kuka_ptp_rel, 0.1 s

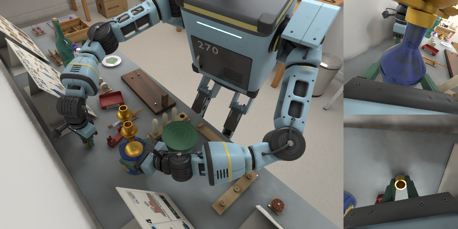R joints 96 29 -89 59 -99 76 27, 614 -261 26, -1 0 -100, 7 -100 0, 26. L joints 78 22 -76 73 -54 33 105, 561 -60 90, 13 -93 -35, -99 -14 1, 89. Torso joints 433. Base. Camera 831 309 776, -54 -40 -74, -61 79 2

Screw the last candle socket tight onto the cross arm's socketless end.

R: PTP_REL {A1 0.13, A2 0.09, A3 0.03, A4 0.18, A5 0.03, A6 0.15, A7 0.08}
R: GRIP(0.0)
L: GRIP(78.6)
